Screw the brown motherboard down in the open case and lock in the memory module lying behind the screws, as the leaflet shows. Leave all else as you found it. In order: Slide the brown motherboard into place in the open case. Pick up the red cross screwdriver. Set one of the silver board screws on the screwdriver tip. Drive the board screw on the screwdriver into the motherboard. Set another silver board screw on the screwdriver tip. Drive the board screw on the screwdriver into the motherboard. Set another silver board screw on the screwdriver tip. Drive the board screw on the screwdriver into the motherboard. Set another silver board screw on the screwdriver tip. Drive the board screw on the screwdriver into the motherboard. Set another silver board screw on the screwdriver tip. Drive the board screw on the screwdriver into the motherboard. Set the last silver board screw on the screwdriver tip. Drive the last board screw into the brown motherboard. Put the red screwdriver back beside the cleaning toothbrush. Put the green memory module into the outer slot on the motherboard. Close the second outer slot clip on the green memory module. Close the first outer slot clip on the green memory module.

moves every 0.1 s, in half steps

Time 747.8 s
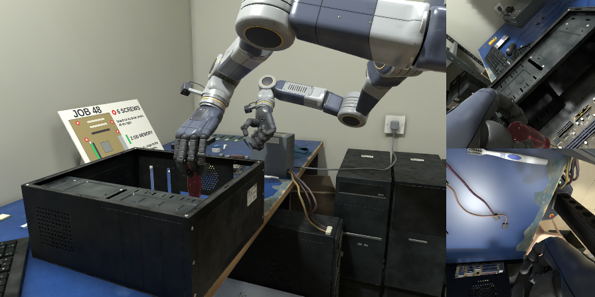C513 R520560528436524427550585484008t518531606i518563608m507544574r490540566l479539559e608539537 L485557439499600498563502578022t516470624i522435625m504432625r488441620l472435609e521480390

L504502497500586500500e495468436
L504502497500586500500
L505502496500584500500e501474428
L505500496500584500500
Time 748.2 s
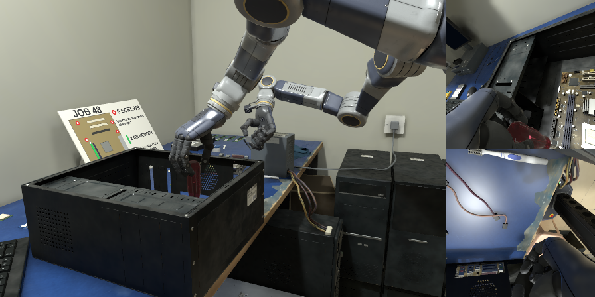C513 R520560528436524427550585484008t518531606i518563608m507544574r490540566l479539559e608539537 L485557439499600499597502524022t516470624i522435625m504432625r488441620l472435609e521473375

L505500496500586500500e505488421
L502502496500586500500
L503502495502584501500e510500429
L503500495503576499500
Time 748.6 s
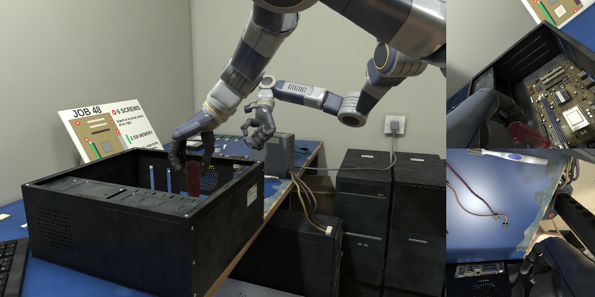C513 R520560528436524427550585484008t518531606i518563608m507544574r490540566l479539559e608539537 L486557439498600499592501460022t516470624i522435625m504432625r488441620l472435609e523471358

L503502495501568498500
L502502496500564500500
L500500496500560500500
L498500495500556500500
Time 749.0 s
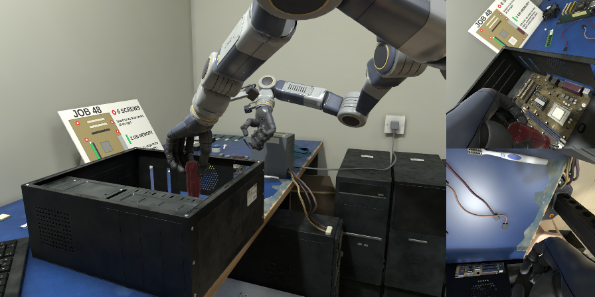C513 R520560528436524427550585484008t518531606i518563608m507544574r490540566l479539559e608539537 L486557439499600500561501421022t516470624i522435625m504432625r488441620l472435609e524476348

L498500495500558500500e494596461
L500500496500564500500e492628471
Re497500501 L501500494500568500500e496626495
L501502494500574500500
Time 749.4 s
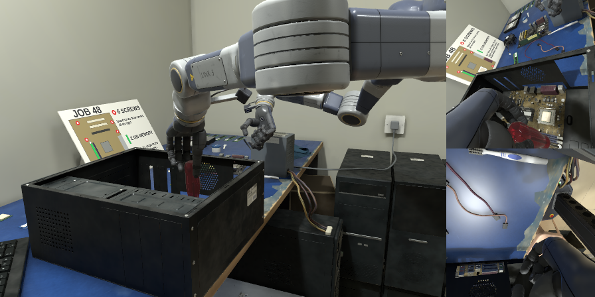C513 R519560528436524427550585485008t518531606i518563608m507544574r490540566l479539559e608538537 L486557438499600501518501402022t516470624i522435625m504432625r488441620l472435609e523500342

L502500496500582500500
L499500497500586500500
L499500497499586502500e478504586
L501500498499584502500
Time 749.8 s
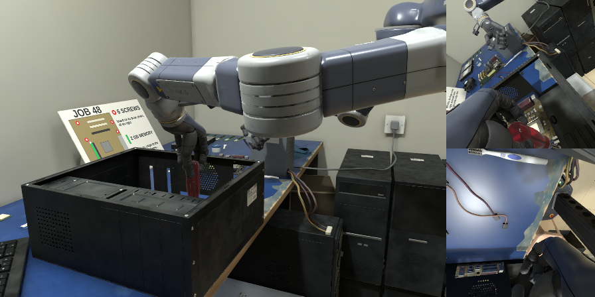C513 R519560528436524427550585484008t518531606i518563608m507544574r490540566l479539559e608538537 L485557438500600502456502410022t516470624i522435625m504432625r488441620l472435609e519507356

L501500498499580502500
L501500498499554502500
hold
hold
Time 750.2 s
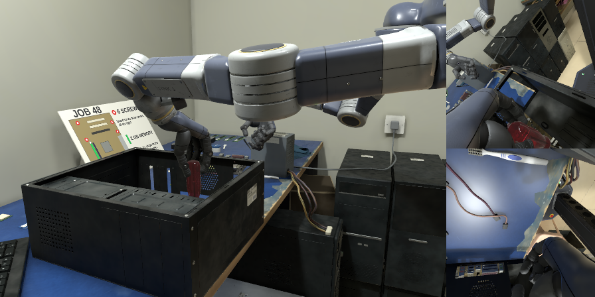C513 R519560528436524427550585484008t518531606i518563608m507544574r490540566l479539559e608538537 L485557438501600502425502434022t516470624i522435625m504432625r488441620l472435609e518506370

hold
L502492496
L501484498500492500500e497488496
L503478499500456500500e500490448
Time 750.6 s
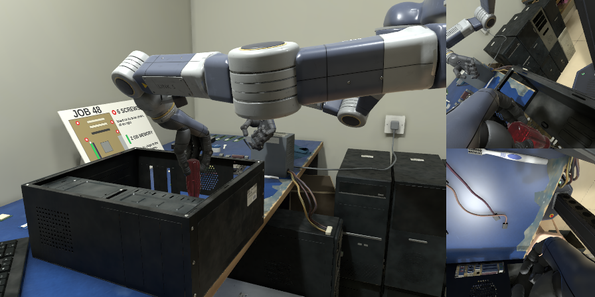C513 R519560528436524427550585484008t518531606i518563608m507544574r490540566l479539559e608538537 L485556438500600502426501432022t516470624i522435625m504432625r488441620l472435609e517505369

L504476497500418500500e512500400
L505474494500402500500e521496391
L506476497500400500500e523480408
L506484501502408501500e518456431
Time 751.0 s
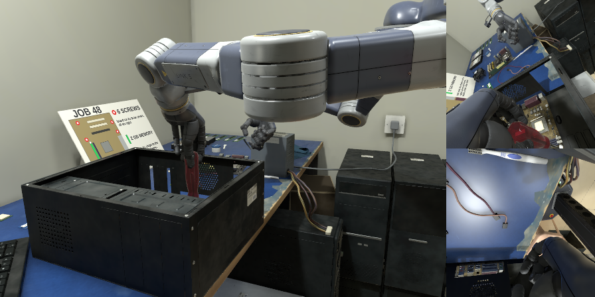C513 R520560528436524427550585485008t518531606i518563608m507544574r490540566l479539559e608538537 L486551438500600500486500401022t516470624i522435625m504432625r488441620l472435609e521502348

L504494505502416501500e515438454
L504498502502424501500
L502496501504430502500e508424497
L503500499503434499500
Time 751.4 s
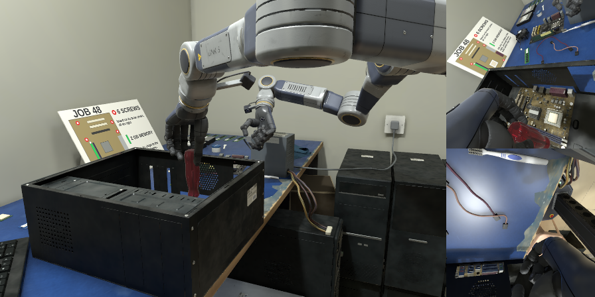C513 R520560528436524427550585484008t518531606i518563608m507544574r490540566l479539559e608538537 L486551439498600500543501410022t516470624i522435625m504432625r488441620l472435609e524487342

L504496500501436498500e505420534
L504498502500434500500
L502498501500432500500e497452553
L502498501503428499500
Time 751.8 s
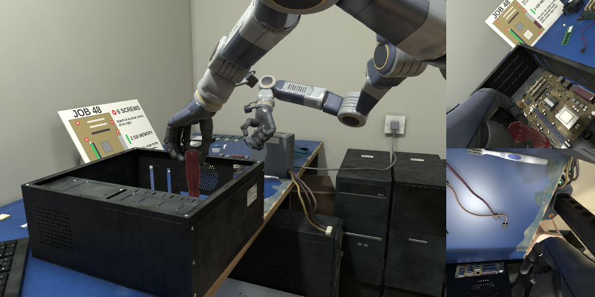C513 R520560528436524427550585484008t518531606i518563608m507544574r490540566l479539559e608538537 L486551439499600499581501442022t516470624i522435625m504432625r488441620l472435609e524473351

L500498500502414501500e489484573
L500500500500402500500
L499496502500398500500e489504603
L500498500500396500500
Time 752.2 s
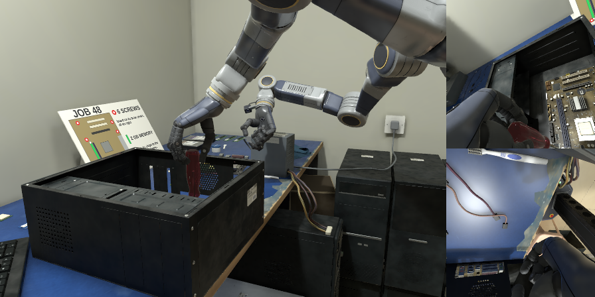C513 R519560528436524427550585484008t518531606i518563608m507544574r490540566l479539559e608539537 L485550440499600499600502508022t516470624i522435625m504432625r488441620l472435609e522471369

L501498498500396500500e496526599
L502502496499398497500
L502502496499398497500e505540590
L502506496501398498500
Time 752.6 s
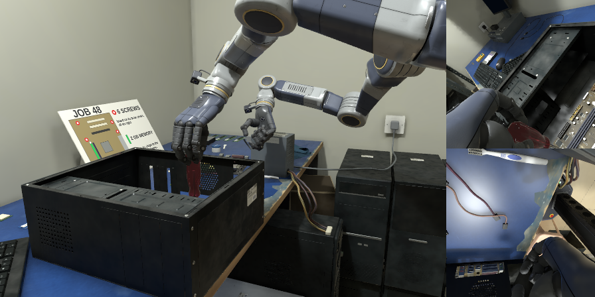C513 R519560528436524427550585484008t518531606i518563608m507544574r490540566l479539559e608538537 L485550440499600498564502577022t516470624i522435625m504432625r488441620l472435609e522477389

L502512496501398498500
L505518496501410498500
L505518496500450500500e510536541
L502516496e507512517
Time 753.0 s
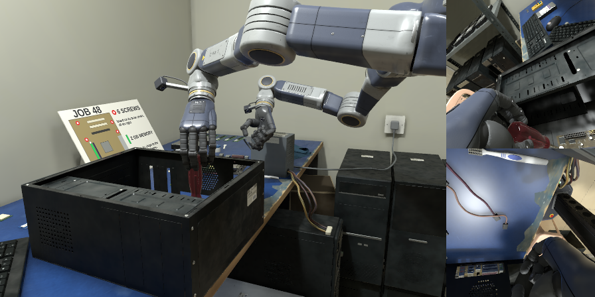C513 R519560528436524427550585484008t518531606i518563608m507544574r490540566l479539559e608539537 L485554440500600499508501600022t516470624i522435625m504432625r488441620l472435609e524488401

L502510496
L503506495
hold
hold
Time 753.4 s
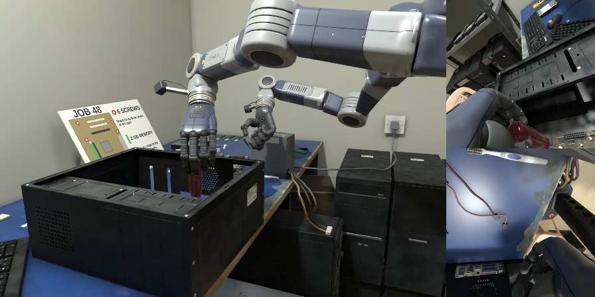C513 R520560528436524427550585484008t518531606i518563608m507544574r490540566l479539559e608539537 L485556439500600499508501600022t516470624i522435625m504432625r488441620l472435609e524489401

hold
hold
L502500496
L502502496
L502502496
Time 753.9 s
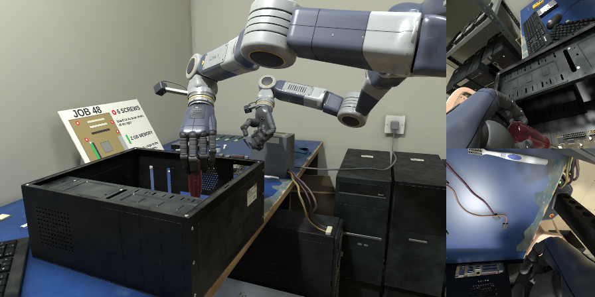C513 R520560528436524427550585484008t518531606i518563608m507544574r490540566l479539559e608539537 L485556439500600499508501600022t516470624i522435625m504432625r488441620l472435609e524489401

L502502496
L502502496
L502504496
hold
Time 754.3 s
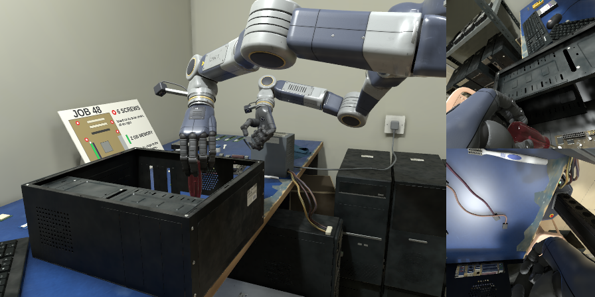C513 R520560528436524427550585484008t518531606i518563608m507544574r490540566l479539559e608539537 L484557439500600499508501600022t516470624i522435625m504432625r488441620l472435609e524489401

hold
hold
L503498499
L503494499
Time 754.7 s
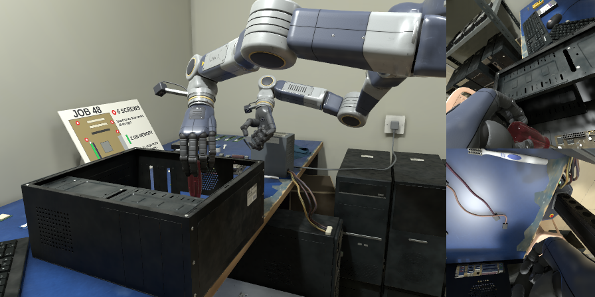C513 R520560528436524427550585484008t518531606i518563608m507544574r490540566l479539559e608539537 L484557439500600499508501600022t516470624i522435625m504432625r488441620l472435609e524489401

L502494496
L500494496
L500496496
hold
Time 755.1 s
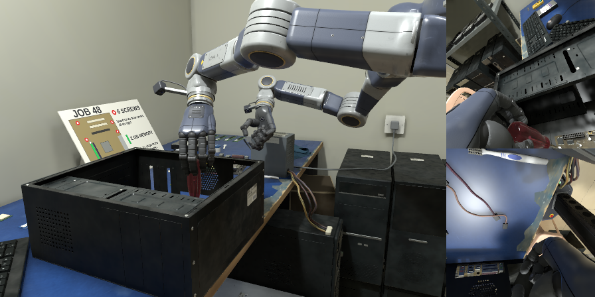C513 R520560528436524427550585484008t518531606i518563608m507544574r490540566l479539559e608539537 L484556439500600499508501600022t516470624i522435625m504432625r488441620l472435609e524489401

hold
L502500496
L503502495
L503502495
L504502497
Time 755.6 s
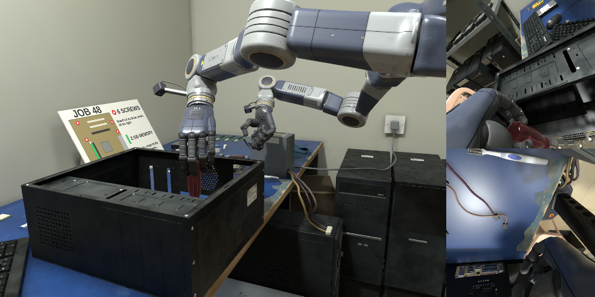C513 R519560528436524427550585484008t518531606i518563608m507544574r490540566l479539559e608539537 L484557439500600499508501600022t516470624i522435625m504432625r488441620l472435609e524489401

L504502497
L504502497
hold
hold
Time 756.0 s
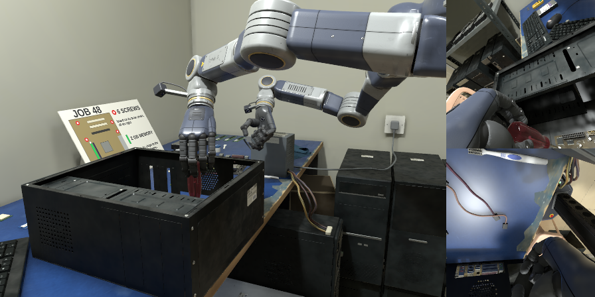C513 R520560528436524427550585484008t518531606i518563608m507544574r490540566l479539559e608539537 L484557439500600499508501600022t516470624i522435625m504432625r488441620l472435609e524490401

L504500497500536500500
L503500499500572500500e488464458
L504500497499584502500
L506500497499584502500
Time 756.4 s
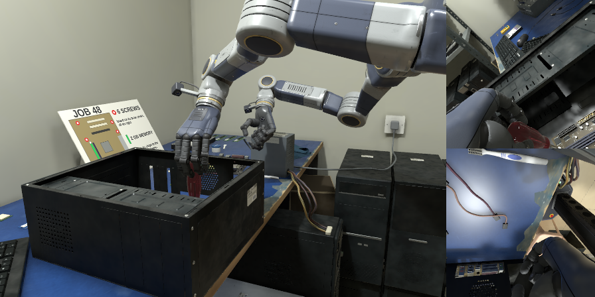C513 R520560528436524427550585484008t518531606i518563608m507544574r490540566l479539559e608538537 L484557439499600498550502587022t516470624i522435625m504432625r488441620l472435609e522483393

L505500498500584500500e493466440
L504500497500584500500
L505500496500584500500e498470434
L505500496500584500500
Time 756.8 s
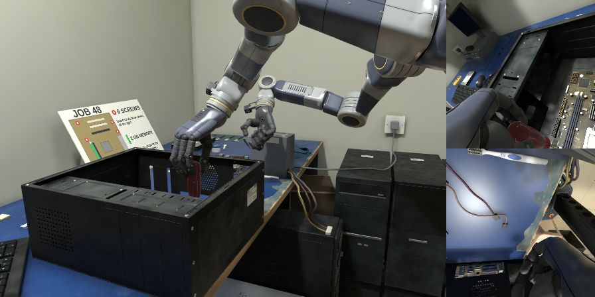C513 R520560528436524427550585484008t518531606i518563608m507544574r490540566l479539559e608539537 L485557439498600499592502538022t516470624i522435625m504432625r488441620l472435609e521476378

L505500496500582500500e503482425
L504500497500582500500e507486427
L502500496500584500500
L503500495501582498500e509502426
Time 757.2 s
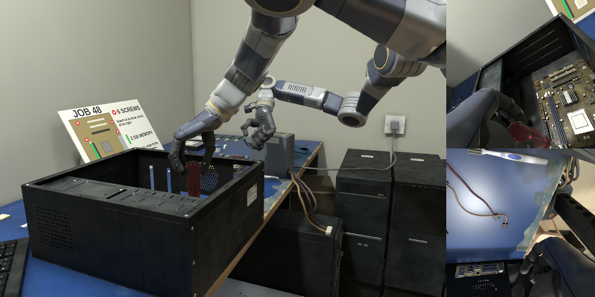C513 R520560528436524427550585484008t518531606i518563608m507544574r490540566l479539559e608539537 L486557439498600499597501475022t516470624i522435625m504432625r488441620l472435609e522473361

L501500494503576499500
L501502494503568499500e509510453
L500500496500562500500
L500500496500558500500
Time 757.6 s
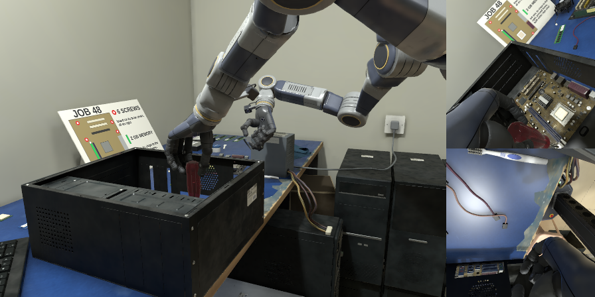C513 R520560528436524427550585484008t518531606i518563608m507544574r490540566l479539559e608539537 L486557439498600500570501428022t516470624i522435625m504432625r488441620l472435609e524474350

L499500497500556500500
L497500496500558500500e493600462
L500500496500564500500e492630471
L501500494500568500500e496626498
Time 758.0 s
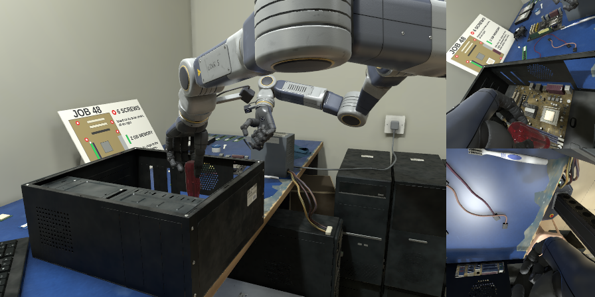C513 R519560528436524427550585484008t518531606i518563608m507544574r490540566l479539559e608538537 L486557439499600501531501405022t516470624i522435625m504432625r488441620l472435609e523494342

L501500494500574500500
L502500496500582500500
L501500498499586502500
L501500498499586502500
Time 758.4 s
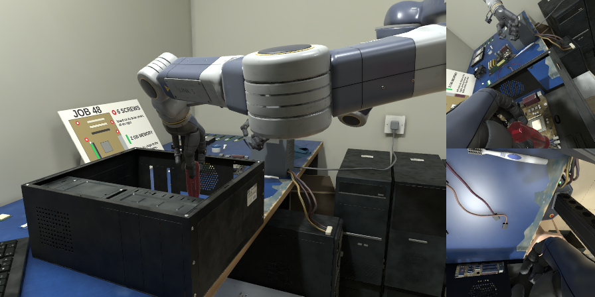C513 R520560528436524427550585484008t518531606i518563608m507544574r490540566l479539559e608538537 L486557438500600502479502402022t516470624i522435625m504432625r488441620l472435609e521508351

L499500497499584502500e479488597
L500500496499580502500
L502498496499552502500
L501498498497520501500
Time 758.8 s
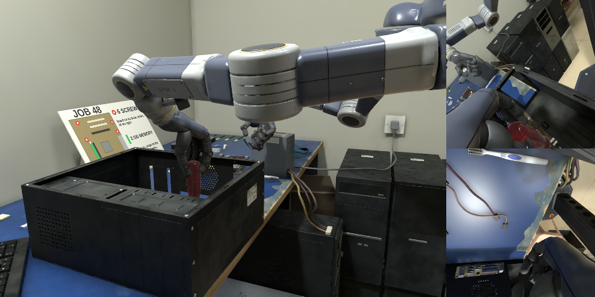C513 R519560528436524427550585484008t518531606i518563608m507544574r490540566l479539559e608539537 L485557438501600502426502433022t516470624i522435625m504432625r488441620l472435609e518506369

hold
hold
hold
hold
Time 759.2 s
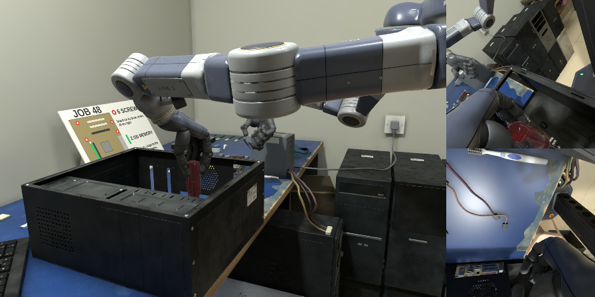C513 R520560528436524427550585484008t518531606i518563608m507544574r490540566l479539559e608539537 L485557438501600501425501434022t516470624i522435625m504432625r488441620l472435609e518506371

L504492497
L504484497500492500500
L502478496500456500500e505498444
L504476497502418501500e510496399
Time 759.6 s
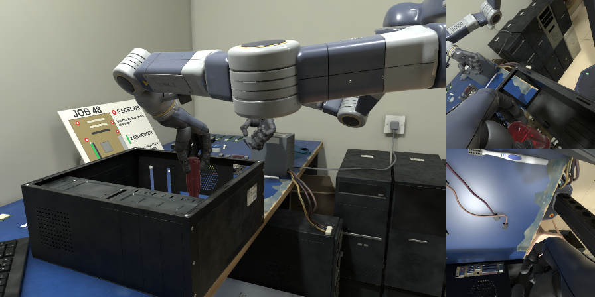C513 R519560528436524427550585484008t518531606i518563608m507544574r490540566l479539559e608538537 L485555438501600500435501424022t516470624i522435625m504432625r488441620l472435609e518505365

L505476496502402501500
L506476497502400501500
L506484501502408501500e521464430
Re495496502 L505494503503416499500e515438454
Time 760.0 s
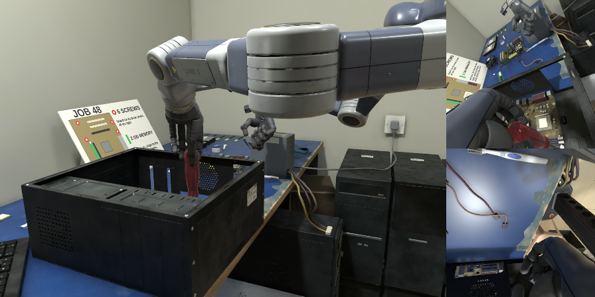C513 R520560528436524427550585484008t518531606i518563608m507544574r490540566l479539559e608538537 L486551438499600500503500400022t516470624i522435625m504432625r488441620l472435609e522500344

L504498502503424499500
L502498501502430501500
L503498499502434501500e505426512
L504498500501436498500e503418533
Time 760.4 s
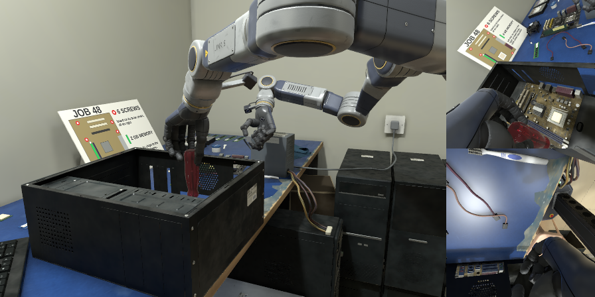C513 R519560528436524427550585484008t518531606i518563608m507544574r490540566l479539559e608538537 L486551439498600501554501416022t516470624i522435625m504432625r488441620l472435609e524484342

L504498500501434498500
L502498501500432500500e497450553
L502498501500428500500
L499498502502414501500e488484575
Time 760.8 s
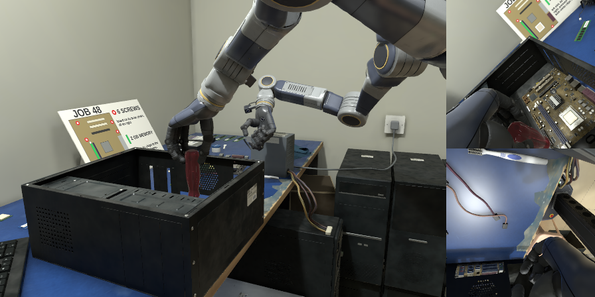C513 R520560528436524427550585484008t518531606i518563608m507544574r490540566l479539559e608538537 L486551439499600499589501454022t516470624i522435625m504432625r488441620l472435609e524472353

L499498502502402501500
L500498500500398500500e488504597
L501498498501396498500
L501500498501396498500e496524599
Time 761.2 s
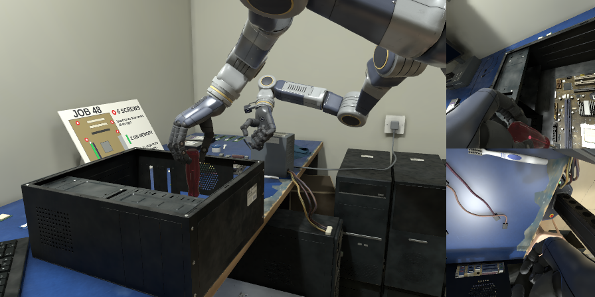C513 R519560528436524427550585484008t518531606i518563608m507544574r490540566l479539559e608538537 L485550440498600500596502528022t516470624i522435625m505432625r488441620l472435609e521473373

L502502496499396497500
L502500496498398499500
L502504496499398497500t505463483e509548586
L502512496501398498500
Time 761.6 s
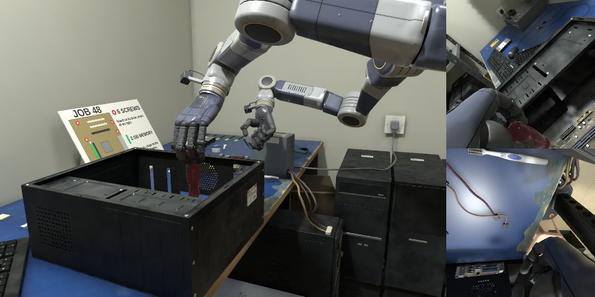C513 R519560528436524427550585484008t518531606i518563608m507544574r490540566l479539559e608539537 L484551439499600499548502588022t516470624i522435625m505432625r488441620l472435609e522481392

L503518495500412500500
L505520496500450500500
L505516496
L503512495
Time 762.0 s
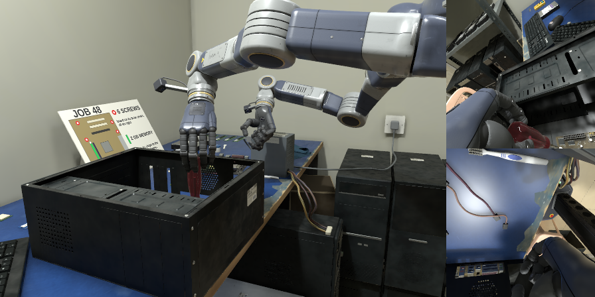C513 R519560528436524427550585484008t518531606i518563608m507544574r490540566l479539559e608539537 L484554439500600498508502600022t516470624i522434625m505432625r488441620l472435609e523489401

L502506496
L501502498
hold
hold
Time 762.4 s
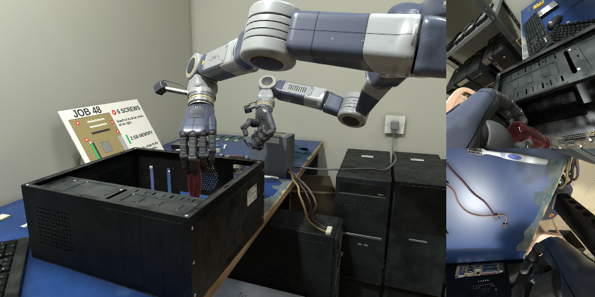C513 R520560528436524427550585484008t518531606i518563608m507544574r490540566l479539559e608539537 L484556439500600498508502600022t516470624i522434625m505432625r488441620l472435609e523490401

hold
L505500496
L505502496
L504504497
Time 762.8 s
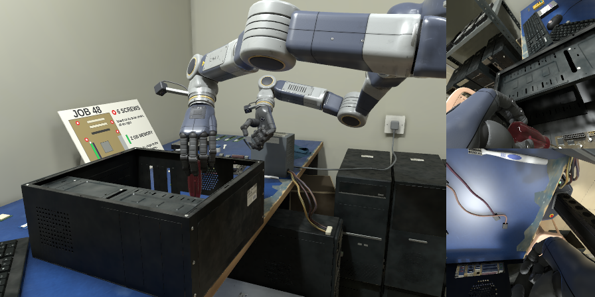C513 R520560528436524427550585484008t518531606i518563608m507544574r490540566l479539559e608539537 L485556439500600498508502600022t516470624i522434625m505432625r488441620l472435609e523490401

hold
L504502497
L502502496
hold
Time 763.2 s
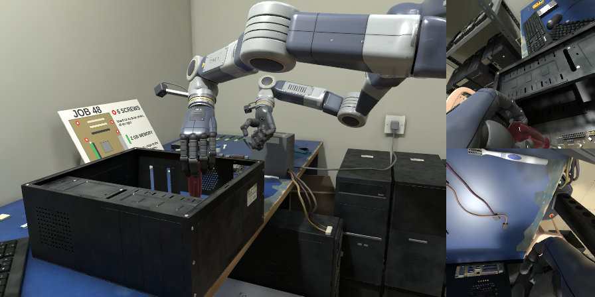C513 R520560528436524427550585484008t518531606i518563608m507544574r490540566l479539559e608539537 L484557439500600498508502600022t516470624i522434625m505432625r488441620l472435609e523491401

hold
L504500497t503463483
hold
L504500497500520500500e498486495
L502500496500554500500
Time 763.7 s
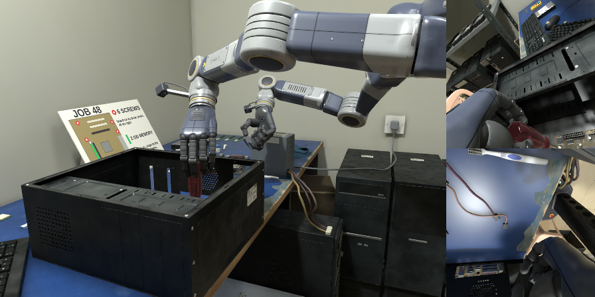C513 R520560528436524427550585484008t518531606i518563608m507544574r490540566l479539559e608539537 L485557439500600498514502599022t516470624i522435625m505432625r488441620l472435609e523489400

L502500496501576498500
L504500497500584500500e487466446
L504500497500584500500
L504500497500584500500e495464441
